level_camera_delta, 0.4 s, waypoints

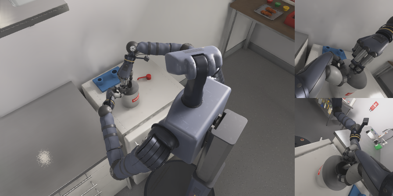R -147 1045 922, -1 100 -1, -48 -1 -88, 38, tips 15 21 124, 24 74 125, 6 75 125, -10 40 64, -21 39 58. L -185 1071 887, 68 44 59, 65 2 -76, 12, tips 20 -25 124, 18 -61 123, 6 -44 72, -10 -41 64, -21 -39 58. Base. Camera 1220, -2 79 61, 100 3 0

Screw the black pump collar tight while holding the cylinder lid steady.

R500502501499592499485t502520496i499489498m499490498r500500496l501501497 L500512500498499500507t495502500i497491502m500500500r500500499l501500499 B500500500
